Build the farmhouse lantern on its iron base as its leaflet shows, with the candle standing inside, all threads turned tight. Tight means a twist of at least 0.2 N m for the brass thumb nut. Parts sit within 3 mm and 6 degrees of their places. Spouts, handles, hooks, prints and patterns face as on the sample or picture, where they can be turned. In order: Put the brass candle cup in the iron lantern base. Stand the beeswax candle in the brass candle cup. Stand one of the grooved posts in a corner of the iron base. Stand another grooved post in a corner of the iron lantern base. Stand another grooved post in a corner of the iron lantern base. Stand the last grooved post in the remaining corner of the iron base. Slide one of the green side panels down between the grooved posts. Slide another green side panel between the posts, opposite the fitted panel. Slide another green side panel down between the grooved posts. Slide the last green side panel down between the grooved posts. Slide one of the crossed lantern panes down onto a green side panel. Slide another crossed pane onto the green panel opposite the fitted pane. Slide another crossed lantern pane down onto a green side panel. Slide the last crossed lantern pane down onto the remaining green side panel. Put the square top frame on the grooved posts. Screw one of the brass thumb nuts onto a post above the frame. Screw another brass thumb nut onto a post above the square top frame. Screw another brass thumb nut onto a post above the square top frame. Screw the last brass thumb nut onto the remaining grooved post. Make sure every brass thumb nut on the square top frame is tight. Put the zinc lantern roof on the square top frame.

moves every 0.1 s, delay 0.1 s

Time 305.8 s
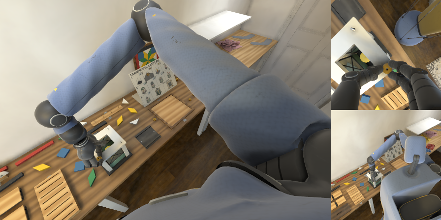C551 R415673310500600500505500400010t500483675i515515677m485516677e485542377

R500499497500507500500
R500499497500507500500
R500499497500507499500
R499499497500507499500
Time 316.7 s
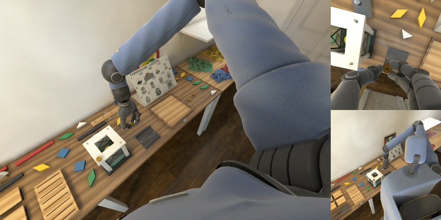C551 R449666356500600500548500588012t500482676i515518678m485516678e533519389

R479493462500463500500
R479498462500464499500
R480502464500466499500
R484506471499473500500e471501492
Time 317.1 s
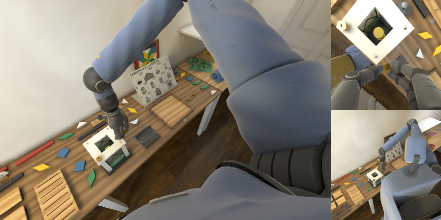C551 R440664340500600501494499600012t500482676i515518678m485516678e517514385

R490511481499484501500
R496511491499493500500
hold
hold
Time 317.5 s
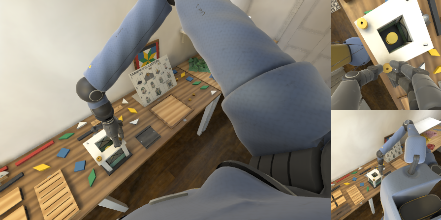C551 R437669333501600500472501596012t500482676i515518678m485516678e507516382

hold
hold
hold
R499499498
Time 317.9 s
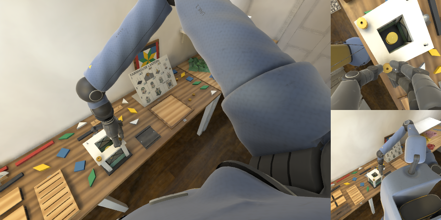C551 R437669333500600499472501596012t500482676i515518678m485516678e507516382

R498499498
hold
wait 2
R500500498
R500503498
